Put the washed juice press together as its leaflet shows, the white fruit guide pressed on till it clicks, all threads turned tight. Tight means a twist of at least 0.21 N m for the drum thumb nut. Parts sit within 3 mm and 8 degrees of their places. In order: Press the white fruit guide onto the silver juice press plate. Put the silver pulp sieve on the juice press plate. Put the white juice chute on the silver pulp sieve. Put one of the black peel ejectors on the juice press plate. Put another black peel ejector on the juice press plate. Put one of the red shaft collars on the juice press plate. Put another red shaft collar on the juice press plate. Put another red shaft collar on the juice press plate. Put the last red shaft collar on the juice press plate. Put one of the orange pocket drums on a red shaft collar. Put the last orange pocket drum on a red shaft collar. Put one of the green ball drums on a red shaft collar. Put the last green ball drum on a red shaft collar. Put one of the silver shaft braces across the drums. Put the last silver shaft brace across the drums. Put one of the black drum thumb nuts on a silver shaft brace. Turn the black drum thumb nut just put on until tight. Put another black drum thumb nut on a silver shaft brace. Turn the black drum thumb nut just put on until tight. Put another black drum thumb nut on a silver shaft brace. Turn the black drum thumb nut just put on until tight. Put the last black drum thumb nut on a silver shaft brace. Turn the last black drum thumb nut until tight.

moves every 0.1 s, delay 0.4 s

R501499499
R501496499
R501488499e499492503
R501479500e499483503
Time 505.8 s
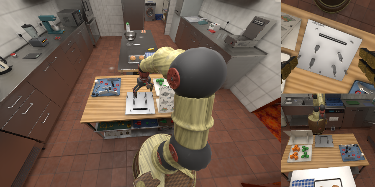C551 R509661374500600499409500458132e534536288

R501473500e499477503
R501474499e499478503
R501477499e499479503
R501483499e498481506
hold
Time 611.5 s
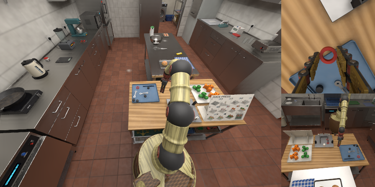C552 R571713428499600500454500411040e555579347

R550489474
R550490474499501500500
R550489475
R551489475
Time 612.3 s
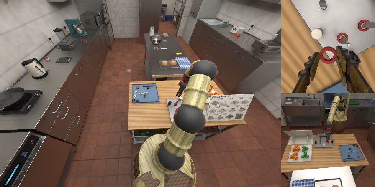C551 R611706409499600500452499412040e575572334

R531505483
R520509489
R509508494
R503504497
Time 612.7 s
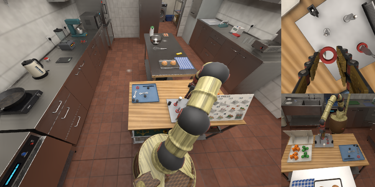C551 R630704400499600500452499412040e584571329

hold
hold
hold
hold
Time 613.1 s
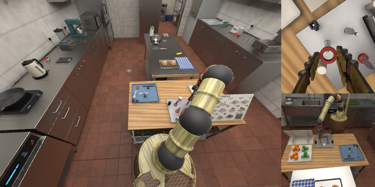C551 R638707396499600500452499413040e589574328

R500505499
R501513500
R500519499
R500520499
R499525498
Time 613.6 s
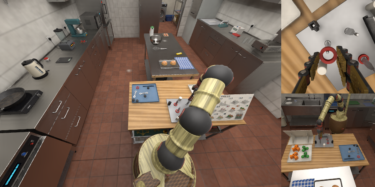C551 R638707396499600500451499413040e589574328

R499530498
R499533499
R500533499
R499527499
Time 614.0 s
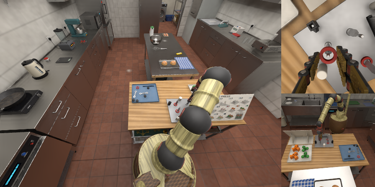C551 R638714396499600499451499413040e591578330

R499520498
R499513499
R499510498
hold
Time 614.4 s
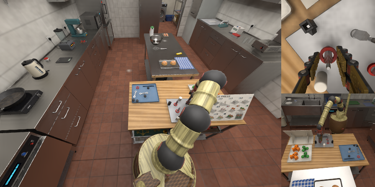C551 R638728396499600499451499413040e594586334

R500501498
hold
hold
hold
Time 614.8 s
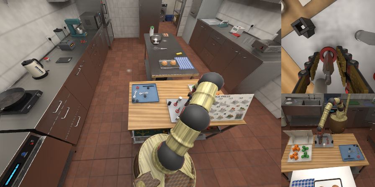C551 R638735396499600500451499413040e595590336

R499498499500500500513
hold
hold
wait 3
R500491498
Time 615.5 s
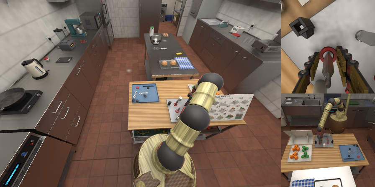C551 R638736396499600500451499413041e595591336

R500478498
R500464499
R499455499
R499452499
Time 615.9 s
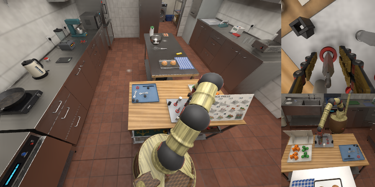C551 R638736396499600500451499413053e595591336

R499450499
R491455504
R476464510
R460477517499501500500
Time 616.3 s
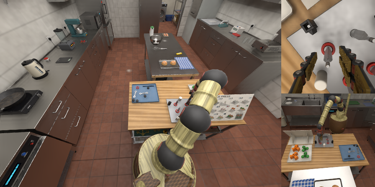C551 R638722396500600500451500413053e592583333

R452486522
R449493523500502500500
R448497523
R448498523
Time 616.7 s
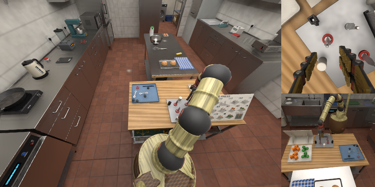C551 R632706399500600500451500413053e587573329

R448498523500501501500
R448498523500502501500
R447498524
R447499524501501501500
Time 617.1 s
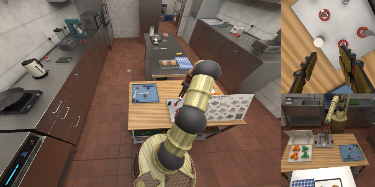C551 R612704408500600499449500414053e577571332

R447499524501501501500
R448498523501502500500
R448497524
R447498523501501501500
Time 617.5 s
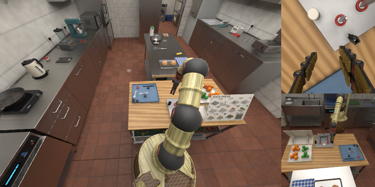C551 R592704418500600499448499415053e567571337

R447499524501501501500
R448499523500502501500
R448498523
R448498524501501501500
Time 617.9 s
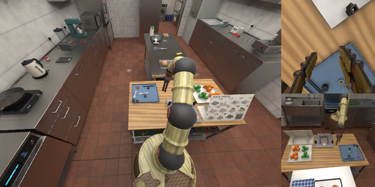C552 R571704428501600499446500416053e557573342

R447498523501501501500
R447498523
R447498523501501500500
R448499523501502500500
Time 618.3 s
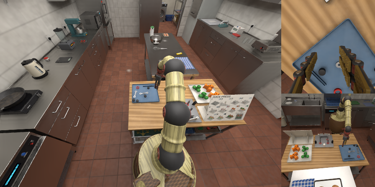C552 R550704438500600499444499417053e547578348

R448498524
R448498523
R448499523501501501500
R450502521501502501500
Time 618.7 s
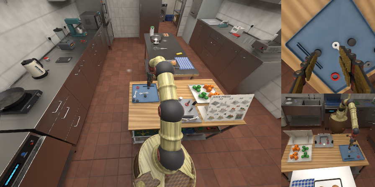C552 R529704448500600500443500418053e537585353

R453505520
R461512517500501500500
R470521513
R482530507
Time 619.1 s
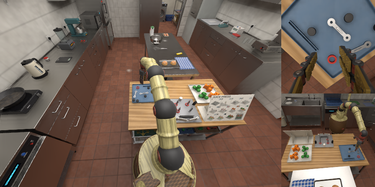C552 R509705458500600499441500419053e527595359

R493535501
R500535498
R502535497
R501531499
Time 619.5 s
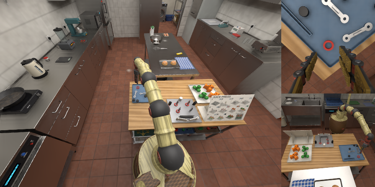C552 R495711465501600499440499420053e518613365

R501526498
R500516498
hold
hold
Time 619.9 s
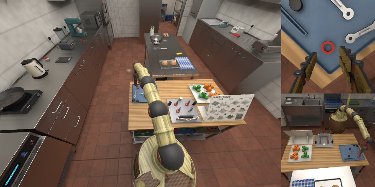C552 R493726465500600499440499420053e517623367

R501497497
hold
hold
R500498498
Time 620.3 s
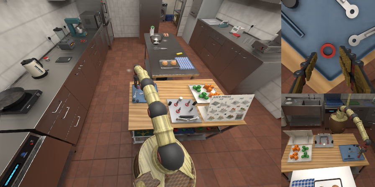C552 R494732465500600499440500420053e517629367

R500502498
R500510497
R501516497
R501517498
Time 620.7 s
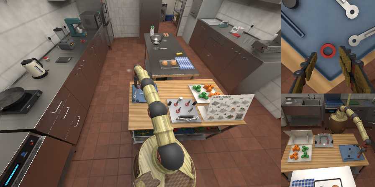C552 R494732465500600499440500420053e517629368

R501512498
hold
hold
hold
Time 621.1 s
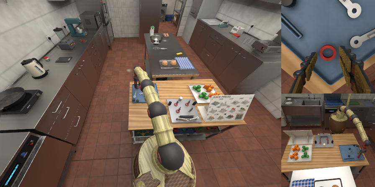C552 R494737465500600499440500420053e517632368

hold
hold
hold
R501498496
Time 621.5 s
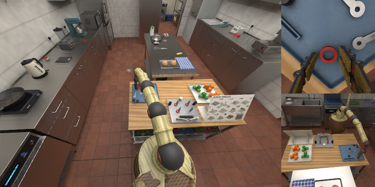C552 R494740465500600499440500420053e517635368

hold
R501497496
hold
R500497497
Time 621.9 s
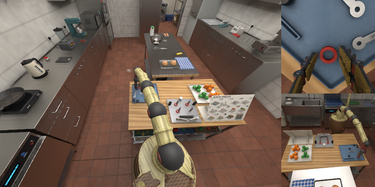C552 R494740465500600499440500420053e517635368

hold
R500498497501501500460
R500498497501501500460
R500497497500500500460
hold
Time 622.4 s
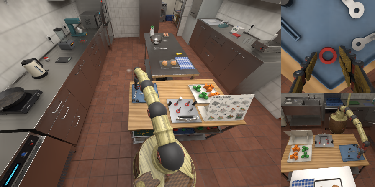C552 R494740465500600499440500420053e517634368

hold
R501498498500500500460
R501497498500500500460
R501498497501500500490
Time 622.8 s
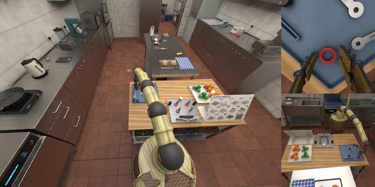C552 R494740465500600500440500420053e517633368

R500498497501500500490
R500497497500500500490
R500496497
R501487497
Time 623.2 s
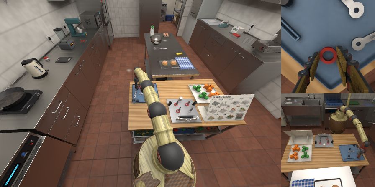C552 R494740465500600499440500420040e517634368

R501475498
R501465498
R500464496
R500464496
